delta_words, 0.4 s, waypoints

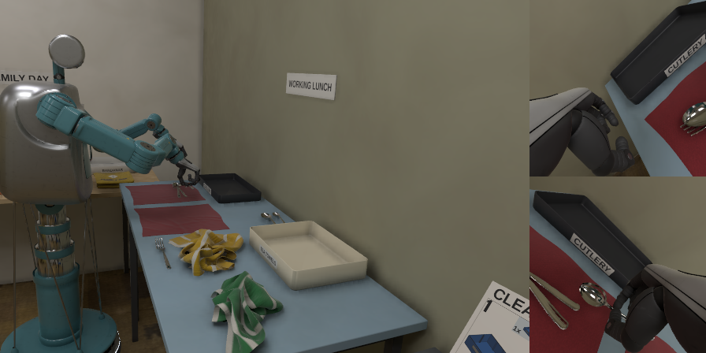R -299 494 1721, 0 100 0, 92 0 38, 0, tips 18 36 106, 19 51 107, 7 44 64. L -421 448 2004, 0 100 0, -92 0 -39, 11, tips 17 -28 106, 18 -66 108, 7 -44 74. Base. Camera 551, 1 24 97, 100 -5 0

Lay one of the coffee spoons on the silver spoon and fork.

R left 46 down 1 away 73 tipaway 0 open 1t502504498i500499500m500500500 L right 0 tipaway 0 open 1t500500500i501500500m500500499
